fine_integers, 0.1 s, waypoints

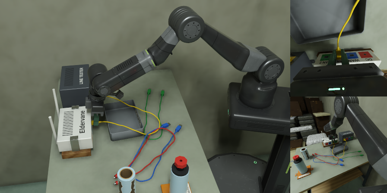R 721 265 58, 14 4 -99, -33 94 0, 14. Base. Camera 344 1195 939, 14 -78 -61, -98 -18 0
72104,26470,5804,-4986,29567,315,1383,0,0,0

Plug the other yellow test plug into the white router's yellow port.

72023,26429,5777,-4815,29554,330,3183,-31,-5,0
